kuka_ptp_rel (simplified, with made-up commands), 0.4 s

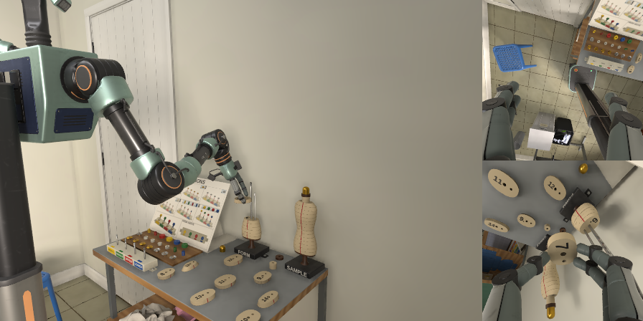R joints 3 28 109 9 -94 -23, 492 -424 266, 31 -31 -90, 86 50 13, 37, tips 0 -28 145, 12 28 147, -12 24 146. L joints 13 120 139 -60 77 -48, 314 327 548, 0 0 -100, 0 -100 0, 126, tips 0 75 145, 12 -74 147, -12 -74 147. Torso joints 925. Base. Camera -498 -995 591, 85 50 -16, 50 -87 -2

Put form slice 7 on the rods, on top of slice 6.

R: PTP_REL {A1 14.67, A2 -9.20, A3 -6.30, A4 -12.69, A5 -12.62, A6 5.47}
R: GRIP(22.1)
R: SET_thumb({thumb_x 0.0, thumb_y -2.1, thumb_z 0.9})
R: SET_index({index_x 0.0, index_y 0.9, index_z 1.3})
R: SET_middle({middle_x 0.0, middle_y 2.3, middle_z 0.8})
L: PTP_REL {A1 0.07, A2 0.02, A3 0.06, A4 0.04, A5 0.00, A6 0.04}
